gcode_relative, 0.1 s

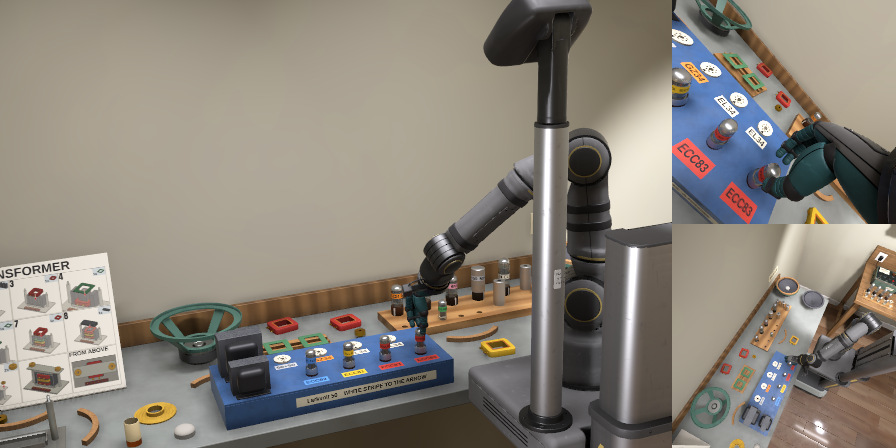R 304 233 117, 0 -1 -100, 100 0 0, 29, tips 13 18 105, 18 60 105, 3 60 106. Base. Camera -1118 843 793, 92 -29 -28, -31 -95 -5

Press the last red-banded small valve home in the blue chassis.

G91 G1 X6.3 Y-0.7 Z0.0 A0.0 B0.0 C0.0 S30.0
